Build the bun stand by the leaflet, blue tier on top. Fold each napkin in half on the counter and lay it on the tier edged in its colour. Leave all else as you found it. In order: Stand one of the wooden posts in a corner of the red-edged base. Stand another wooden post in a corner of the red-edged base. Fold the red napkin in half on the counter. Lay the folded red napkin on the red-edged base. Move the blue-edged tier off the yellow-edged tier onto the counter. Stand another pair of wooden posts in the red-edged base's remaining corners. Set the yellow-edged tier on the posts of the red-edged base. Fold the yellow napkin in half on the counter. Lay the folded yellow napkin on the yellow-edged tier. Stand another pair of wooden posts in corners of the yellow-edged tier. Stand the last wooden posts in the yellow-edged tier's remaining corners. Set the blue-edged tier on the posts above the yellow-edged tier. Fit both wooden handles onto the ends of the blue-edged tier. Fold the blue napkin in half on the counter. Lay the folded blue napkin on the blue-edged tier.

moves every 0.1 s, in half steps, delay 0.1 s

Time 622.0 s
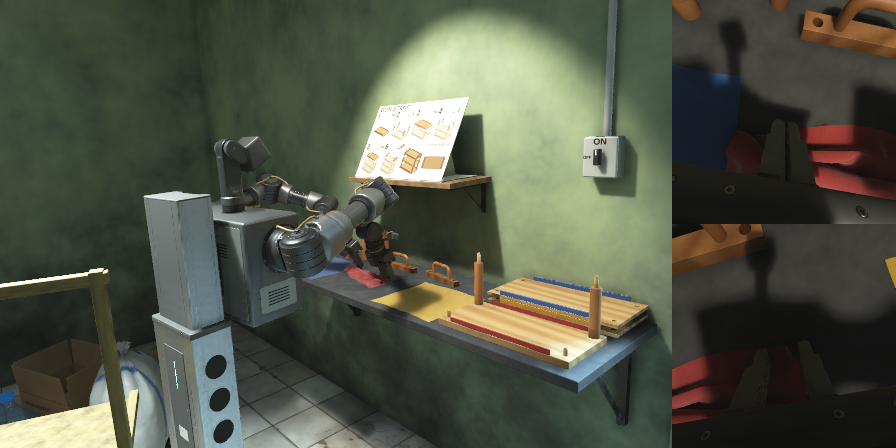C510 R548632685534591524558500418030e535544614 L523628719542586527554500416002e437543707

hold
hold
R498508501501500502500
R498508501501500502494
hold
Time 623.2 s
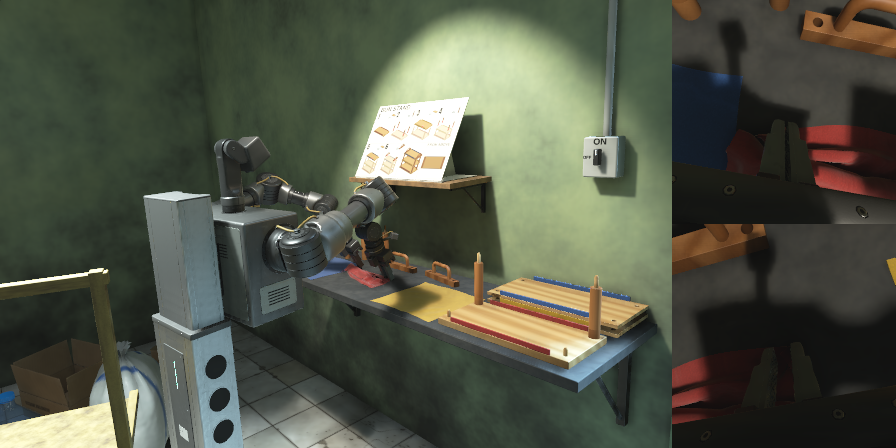C510 R548632685534591524558500419016e534544614 L522628719542586527554500416002e437543707

R499508502501500502492
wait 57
R499506502
R499504502
R499500502e496494501 L500500500
R499496502 L500498500
R499490502 L500494500
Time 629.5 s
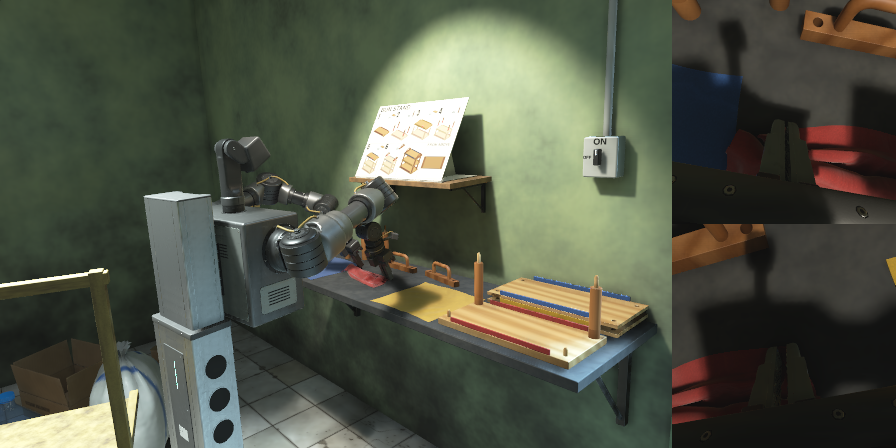C510 R548632686533591524558500419006e534543614 L523628719542586527554500416002e437543707

R500486500502500499495 L500490500
R499480498501500498500 L499486498500498500500
R499476496503500495500 L501484496
R498474499503500495500 L501484496500498500500
R498474501503500497500 L499484496500498500500
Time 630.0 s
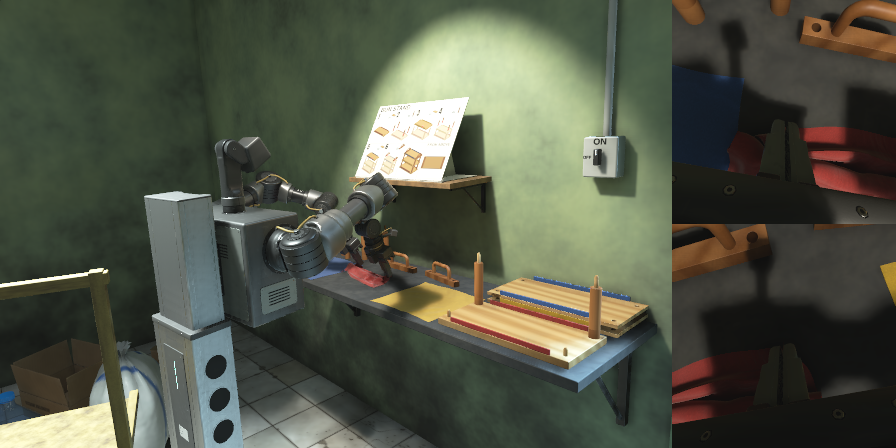C510 R547628685535590525558500419002e534540613 L523625719542586528555500416002e437541707

R498476499503500497500 L499484496500496500500
R499478498503500495500 L498484499
R498480501 L498486499
R498486501501500498500 L498490499500498500500
R498492501
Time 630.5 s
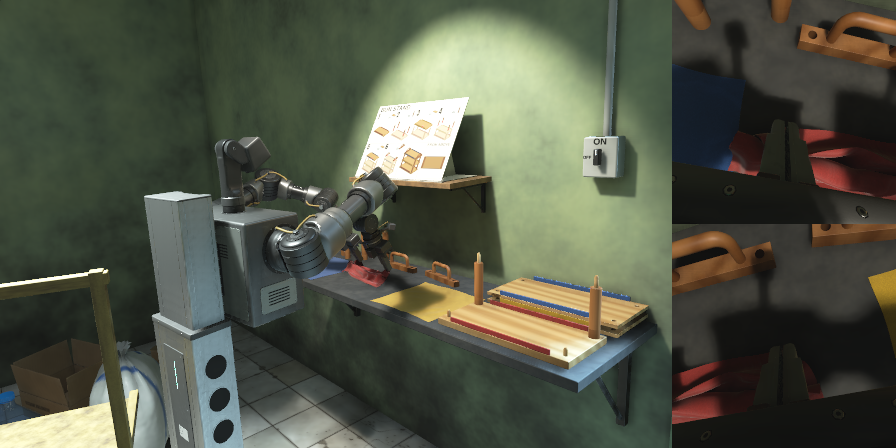C510 R547622685538588527558500419002e533536612 L522621718541586528557500418002e437539706

L500498500
hold
hold
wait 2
R499492496501500498500 L499492496502500499500
R500482492503500495500 L500482492503500497500
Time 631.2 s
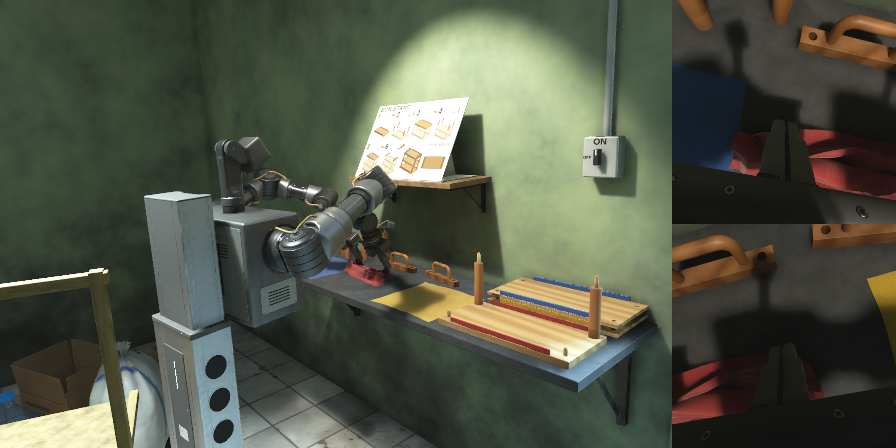C510 R547621685538588528558500419002e533535612 L522621718541586529557500418002e437538706

R499468488505498495500 L499468488505498495500
R498462484506498492500 L498462486504498493500
R499458482506500490500 L500458484504498493500
R499458482506500490500 L500458484506498492500
R500458484506500492500 L498456484506498492500
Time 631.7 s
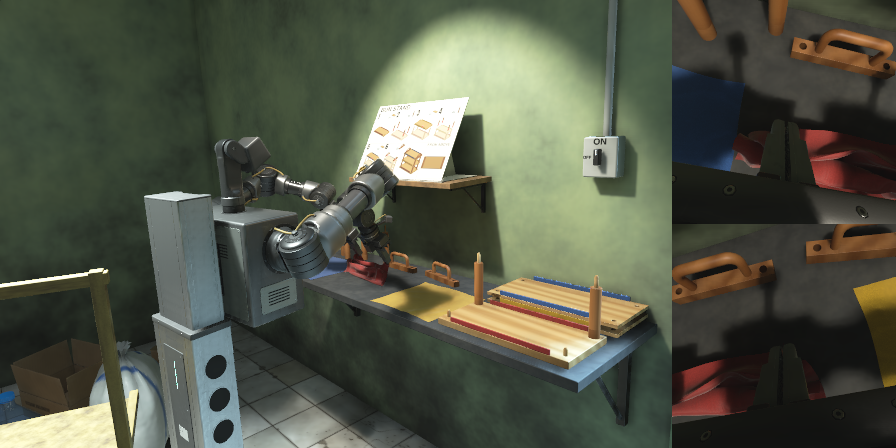C510 R547613682544584532559500419002e535528608 L522613715546583532558500419002e434533706

R500458484508498492500e499462480 L498458484506498492500
R499456482508498490500 L500456484506498492500
R497456482506500490500 L498458484506498492500
R498458486504500493500 L498456486504498493500e493470489
R499456490504500493500 L499456490503498495500e490468488
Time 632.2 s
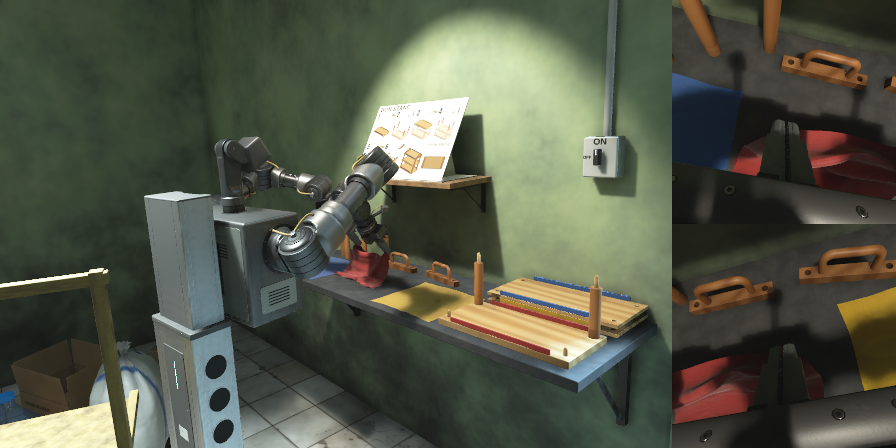C510 R546601677550578538560500420002e534519603 L521601711551577538560500420002e432526704

R498456492505500495500 L498456494503500495500e491472490
R499454496503500495500 L497456497503500497500
R498456499501500498500 L498454499503500497500
R496456499501500498500 L497456497501500498500
R497456497503500497500 L497456497501500498500
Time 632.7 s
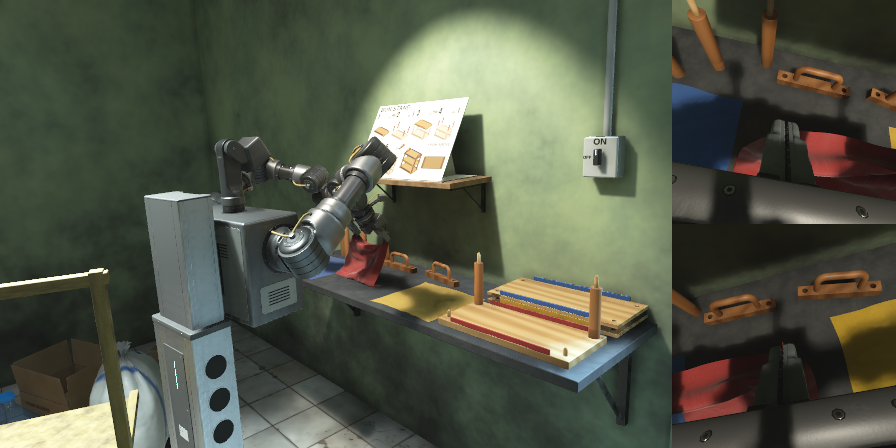C510 R546591677553575539560500420002e532513599 L521590710553575540560500420002e429520702

R498454499 L497456497501500498500
R498454499501500498500 L498454499503500497500
R498454499501500498500 L498454499503500497500
R497456497503500495500 L498454499503500497500
R497456497 L498456499
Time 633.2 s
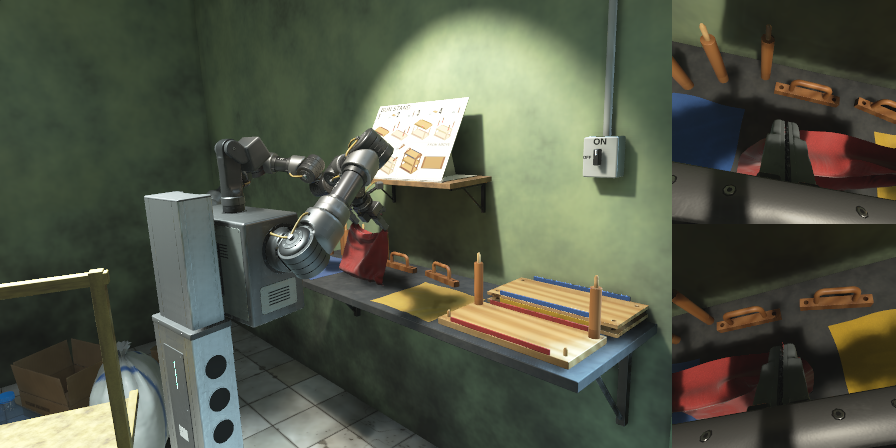C510 R545579676555573541560500420002e529507596 L520579709555573541560500420002e426514700

R497456497503500497500 L498454499501500498500
R498454499503500497500 L498454499501500496500e486474487
R498454499e482474486 L498456499503498495500
R498456499501500498500e473470485 L497456497
R498464499501500498500e473472487 L497464497501500498500
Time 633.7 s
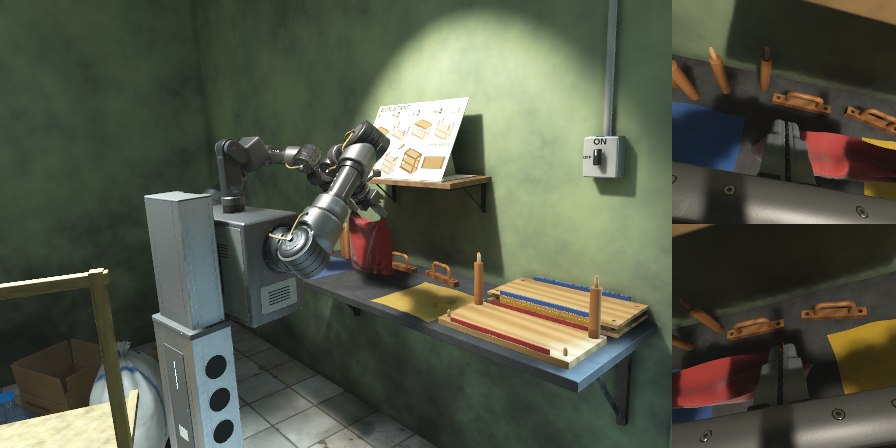C510 R544568675557571542560500420002e525500592 L520568709557570543560500420002e423508697

R498472499501500498500e478478489 L498472499
Re488486495
R500496500
L502500499
hold
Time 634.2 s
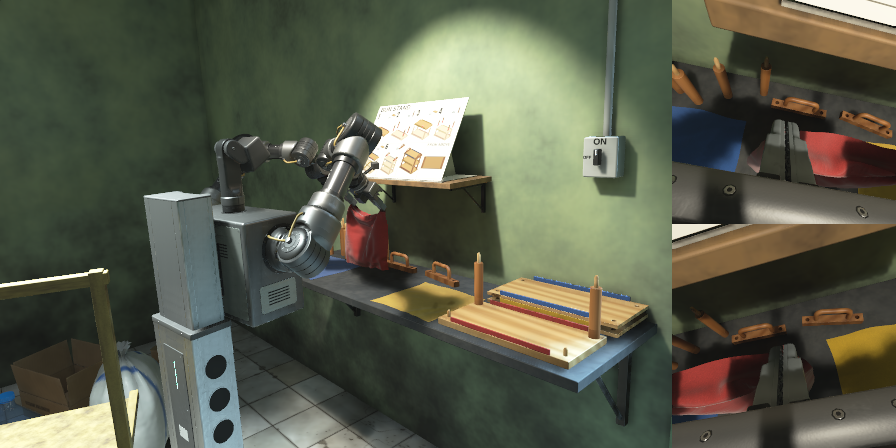C510 R544563675558570543560500420002e522497591 L519563709558570543560500420002e421507696

hold
hold
hold
L498500501
hold
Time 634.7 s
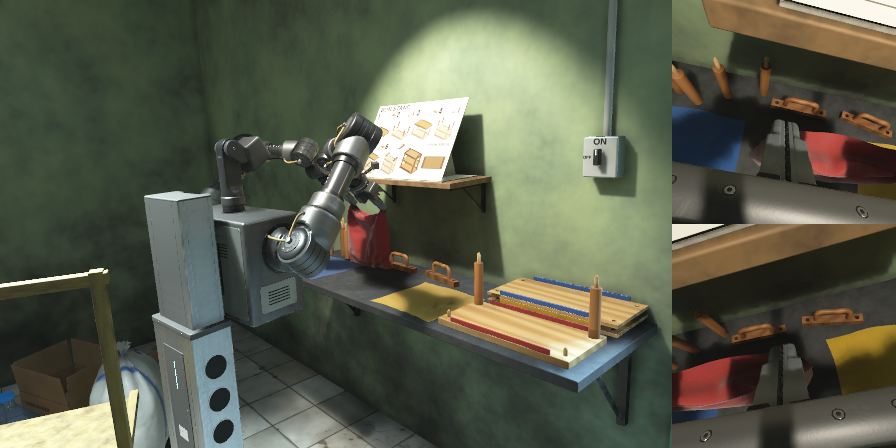C510 R544563675558570543560500420002e522497591 L519563709558570543560500420002e421506696

L498498499
hold
hold
R499500498
hold
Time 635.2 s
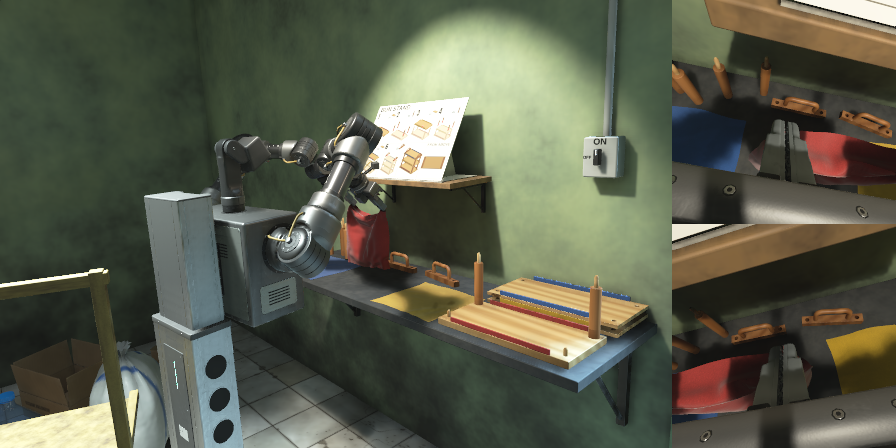C510 R544563675558570543560500420002e522497591 L519563709558570543560500420002e421506696

hold
hold
hold
hold
hold
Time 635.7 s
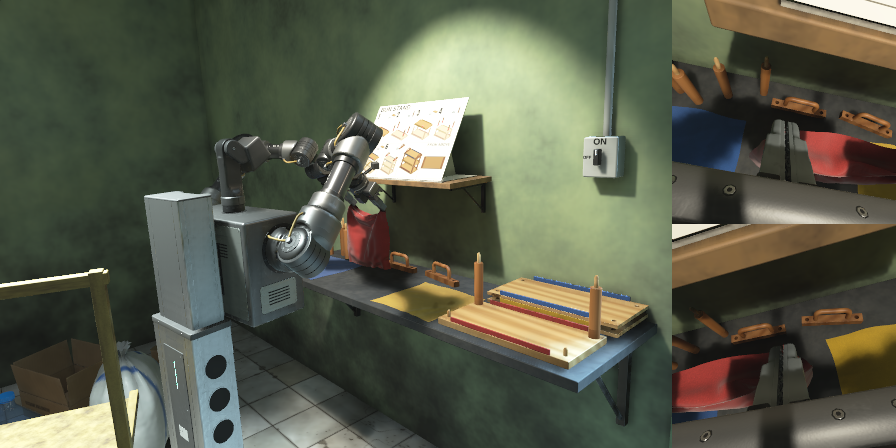C510 R544563675558570543560500420002e523497590 L519563709558570543560500420002e421506696

hold
hold
hold
hold
hold
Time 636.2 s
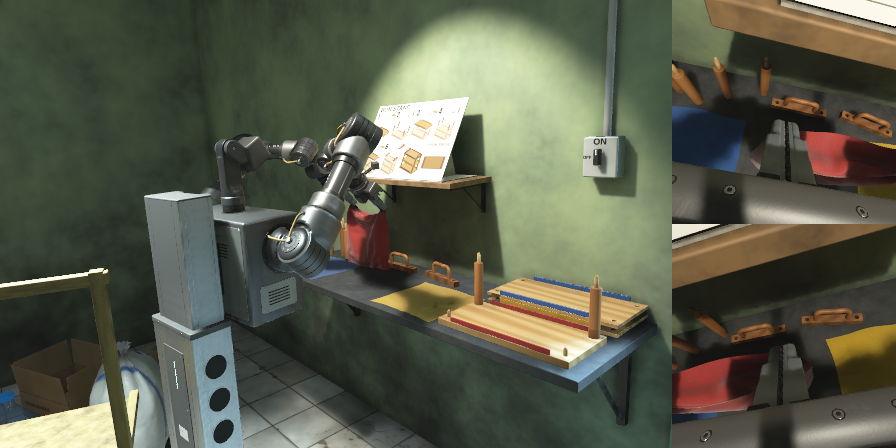C510 R544563675558570543560500420002e522497590 L519563709558570543560500420002e421506696

hold
hold
hold
hold
hold
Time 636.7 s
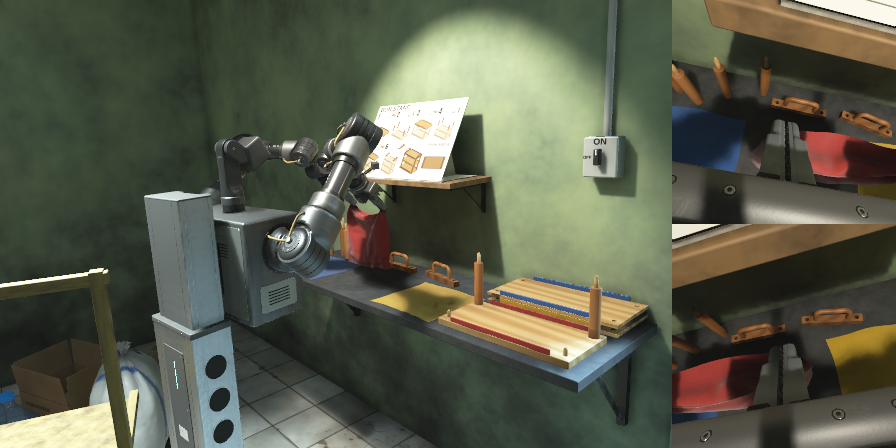C510 R544563675558570543560500420002e522497590 L519563709558570543560500420002e421506696

R500506500 L500506500
R501514502 L502514501
R502524501499500502500 L502526501501500502500
R502532501 L502532501499500502500
R504536501499500502500 L502536501499500502500
R502534501499500502500 L502534501497500503500
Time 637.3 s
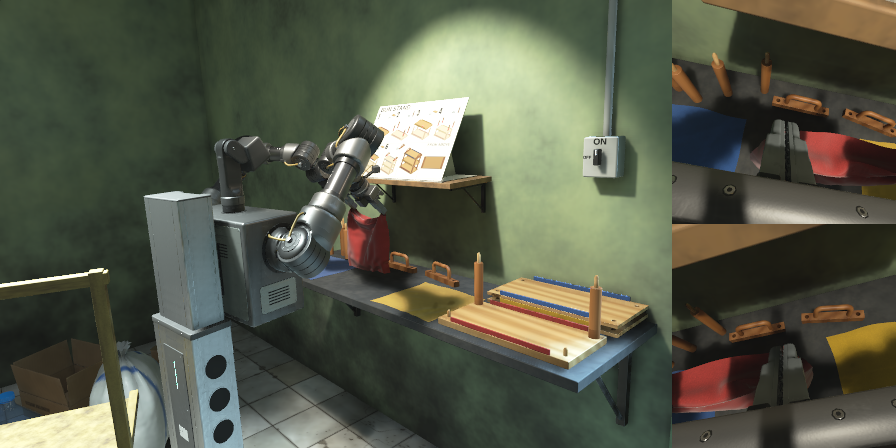C510 R544569675557570542560500420002e525500592 L519568709557570543560500420002e423509698

R498532499497500503500 L498532499
R490530494497500503500 L492530494497500503500
R484528488497500503500 L484528488497500505500
R479526485497500505500 L479524485
R476526482497500505500 L476526482497500505500
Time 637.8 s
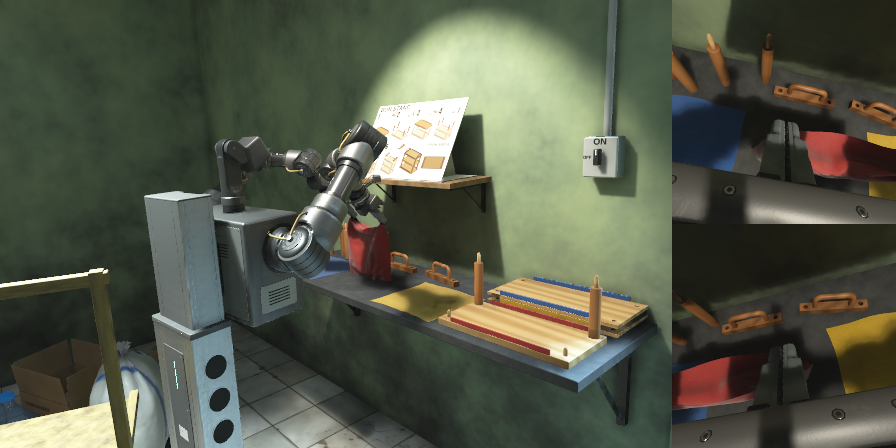C510 R542577674555573541560500420002e526503594 L517577707555573541560500420002e424512699

R476526482497500505500 L476528482
R477528484497500503500 L477528484497500505500
R477530484497500503500 L477530484497500505500
R477530484497500503500 L477530484
R477530484497500505500 L477532484497500503500
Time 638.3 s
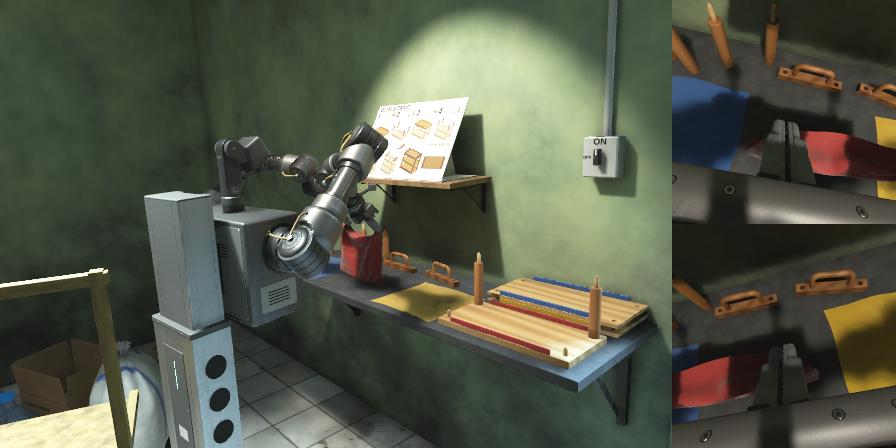C510 R536584669552576539560500420002e526504596 L511584703552576539560500420002e423514701

R477532484497500505500e496504507 L477532484497500503500
R477532484497500505500 L477530484497500505500
R477532484497500503500 L477530484497500505500e500502500
R477530484497500503500 L479530483
R479530483497500503500 L479530483497500503500
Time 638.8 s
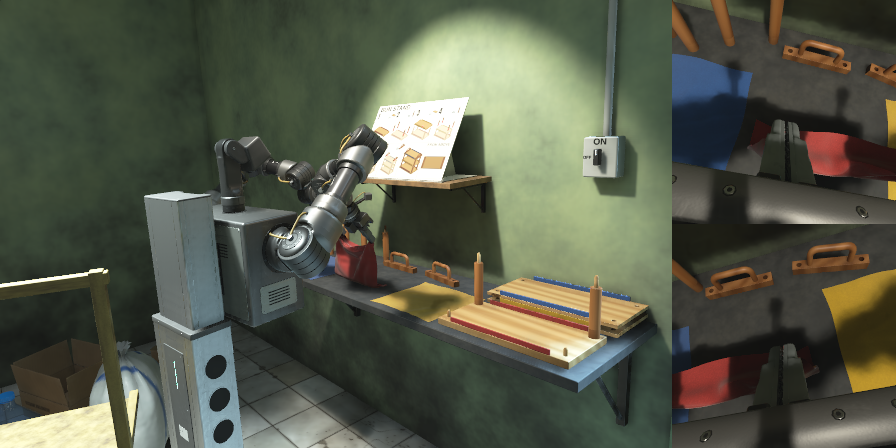C510 R531592666550578537560500420002e526506598 L506591699550578537560500420002e423515702

R479530483497500505500 L477530484497500503500
R477532484 L477532484497500505500
R477530484497500503500 L477532484497500505500
R477530484497500503500 L479530483497500505500
R477530484497500505500 L477530484497500503500
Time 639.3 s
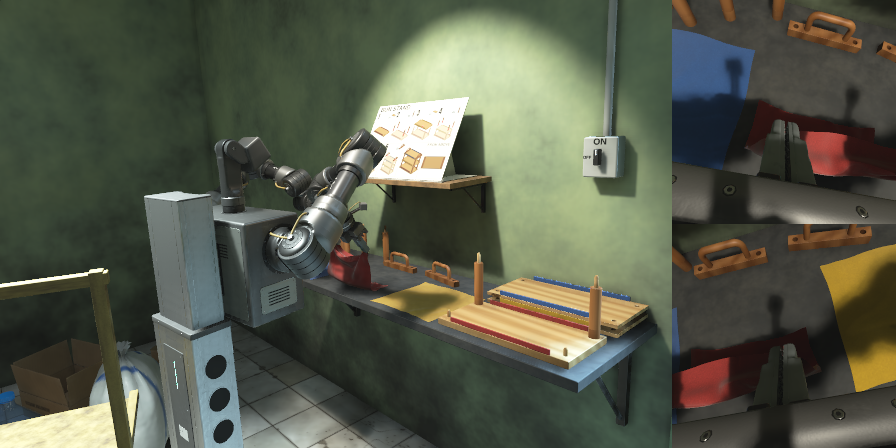C510 R525599662548581535560500420002e525509601 L500599695548581535560500420002e423518703

R477530484497500505500 L477530484497500503500
R479530485 L479530485497500503500
R482526486497500503500 L482524486
R487518489 L487518489499500502500
hold
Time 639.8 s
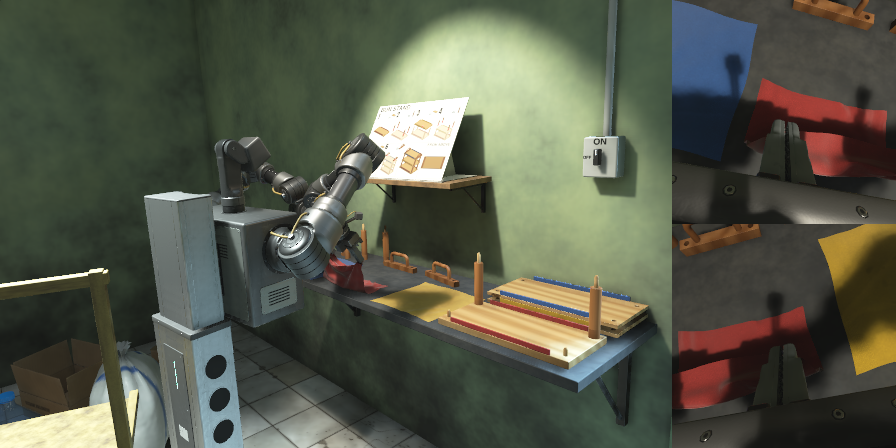C510 R520607658545583533559500420002e525512604 L495606691546582534559500420002e424521705

L498504499
R500500500
L500500500
hold
hold
R502504501 L505504503
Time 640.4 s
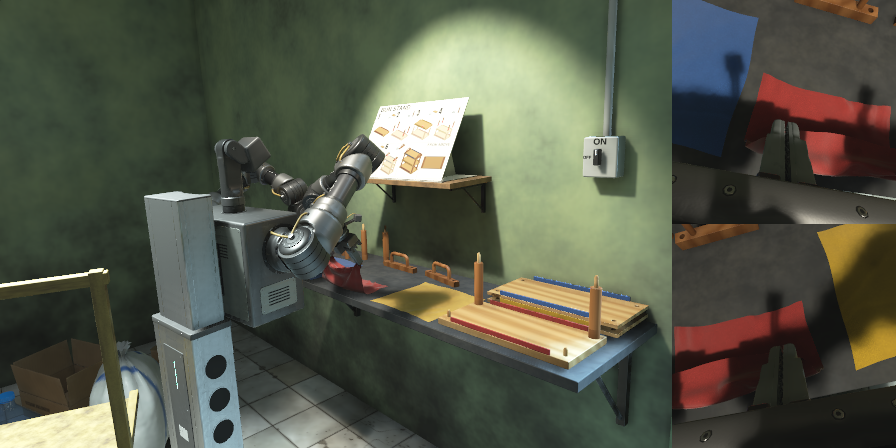C510 R519607657545583533560500420002e525512604 L495607691545583533560500420002e424521705

R508510506499500502500 L508510506
R513516509 L513516511
R518520512497500503500 L518520514501500502500e511512503
R518522514497502505500 L520520513e511514503
R518522514 L518520514498502501500e509518504
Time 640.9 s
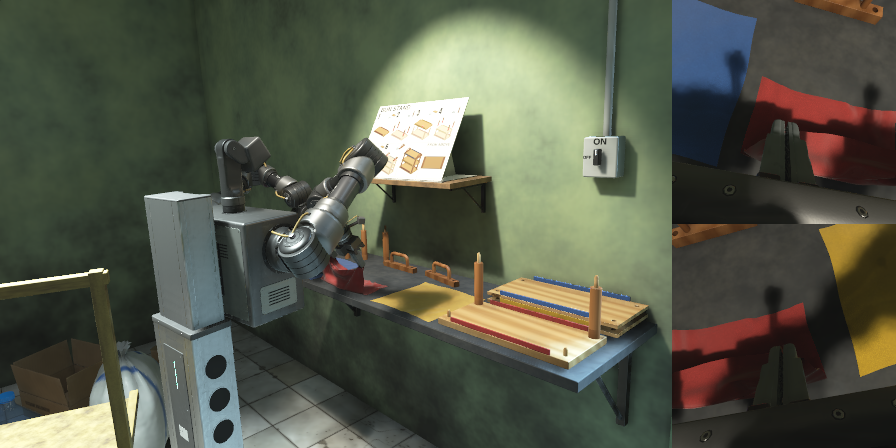C510 R523611660543585531559500419002e528516605 L498611694544583533559500420002e427524705

R518520512499500504500 L518522514e505522509
R518520512497500503500 L519522516
R518522514497500503500 L519522516500500500500
R518522514497502505500 L521520515
R518522512 L520522513501502502500
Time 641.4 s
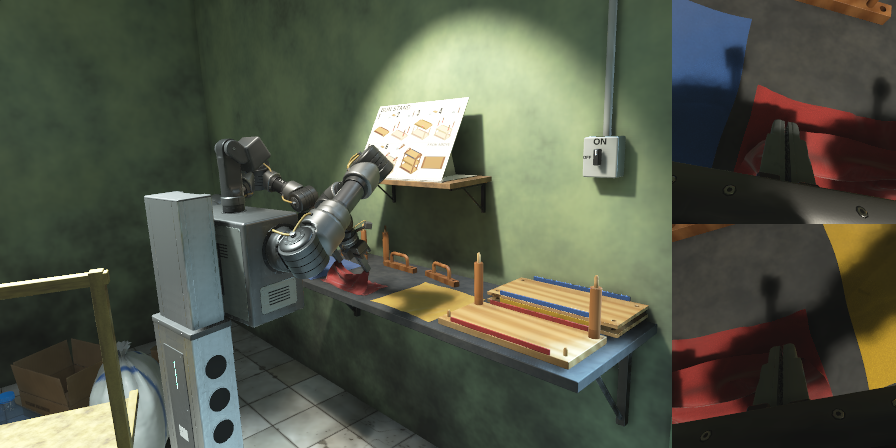C510 R527617663540587529558500419002e532521606 L503617697544584532559500419002e429530707

R516522512499500502500 L520522513
R516524512499500502500e505516505 L518522514
R516524512497500503500 L516524512
R516522512497500505500 L516524512498500501500
R516524512 L518524512
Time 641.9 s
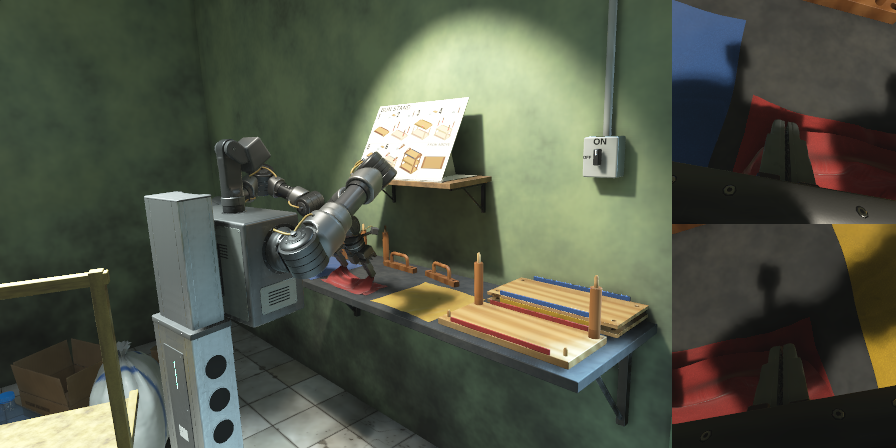C510 R532624667537589527558500419002e534526607 L508623701544584531558500419002e432535708

R518524512499500502500 L518524514
R518524512499500502500 L518524514
R516524512499500502500 L516522514
R516522512499500502500 L516522512
R513518511499500502500 L513518509
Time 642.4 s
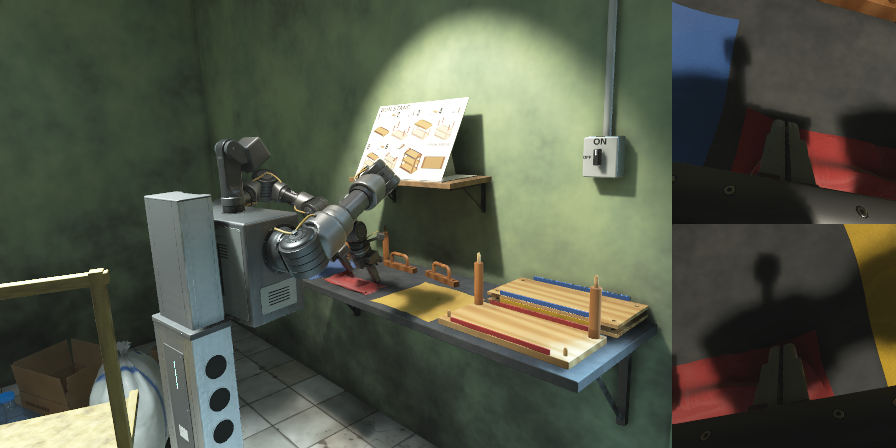C510 R536629670536590525558500419002e536532608 L512629704544584531558500419002e434541708

R510514506499500502500 L510514508500500500500
R505508503
hold
R500500500
L500500500
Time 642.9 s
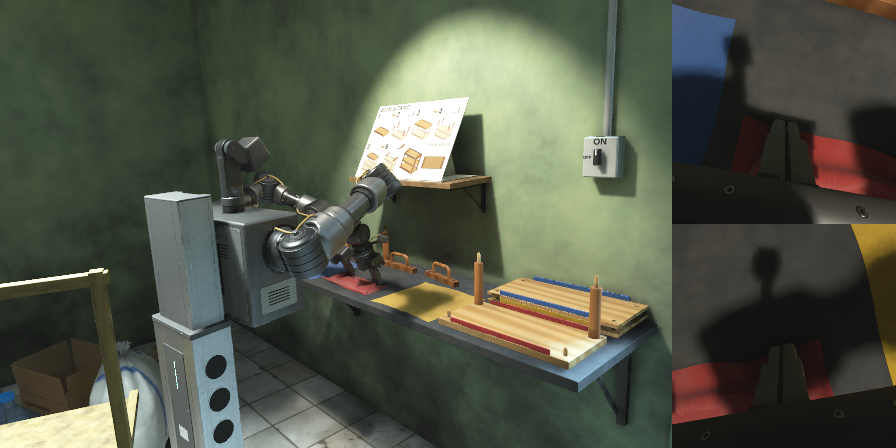C510 R537631671535591525558500419002e537534609 L514630705544584531558500419002e435543708

hold
hold
R501506502 L500506500
R502510501 L502510501
R502510501 L502510501
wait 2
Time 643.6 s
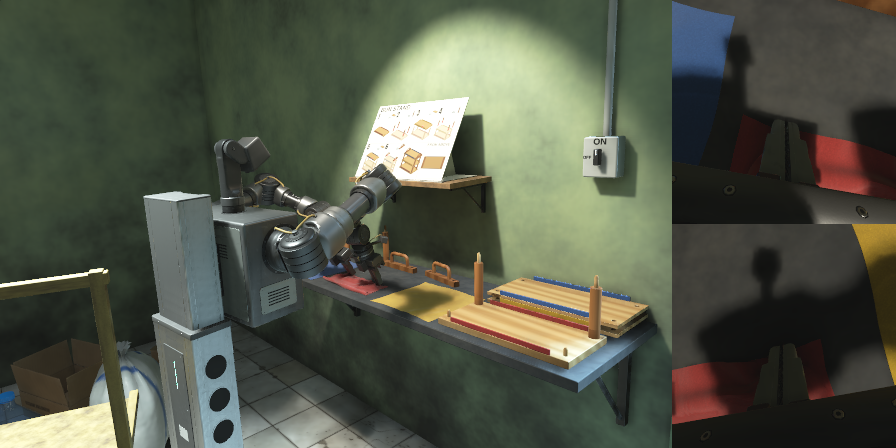C510 R537632671535590525558500419002e537534609 L514632705544584531558500419002e436544708

hold
hold
hold
L502500501
L503500503
hold
L502502501
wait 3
R505508496500500500511 L497500505499500502511
R509508493500500500519 L494500510499500502519
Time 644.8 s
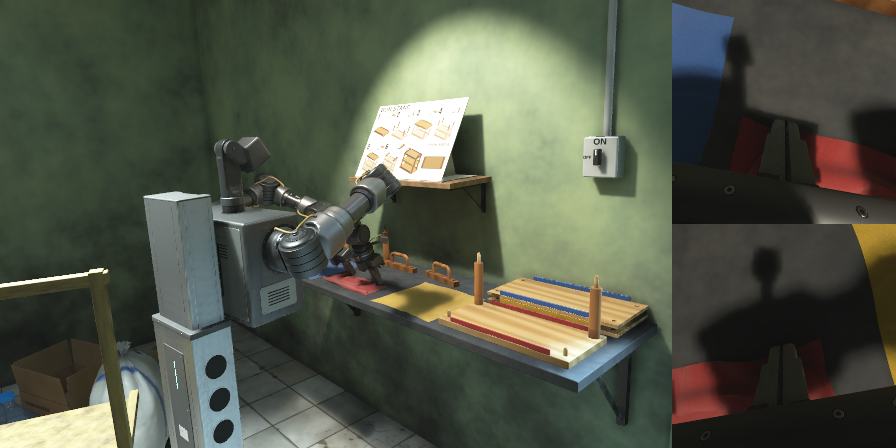C510 R537632670535590525558500419006e537534609 L514632706543585531558500419002e436544708

R510506491 L495500512500500500500
R508502492500500500509 L494500510500500500524
R506502492 L494500508500500500500
R506502492498500501508 L494500508500500500507
R506502490 L496502507
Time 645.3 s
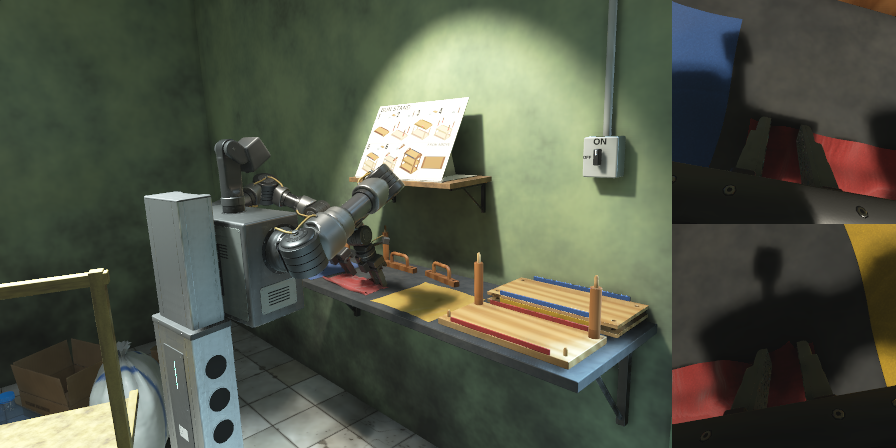C510 R539632669535590525558500419034e539534607 L513632708543585531558500419034e433544710

R506502490 L495502505
R504502493500500500500 L497500503
R503502497
hold
hold
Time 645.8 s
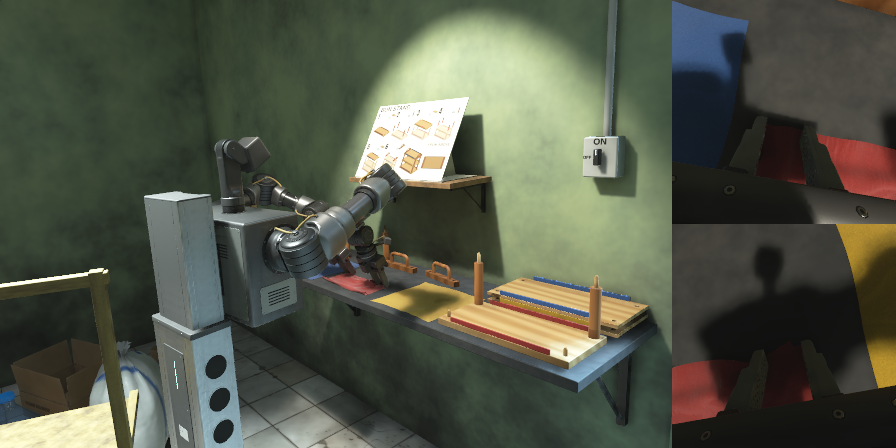C510 R540632667534591525558500419036e540534606 L512632709543585531558500419036e432544710

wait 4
R502496499 L499494498
R501488498500500500503 L498486499498500501503e501484496
R499476498 L498474499499500502500
R497468497 L496468499497500505504
R492464494 L490466494497500505500
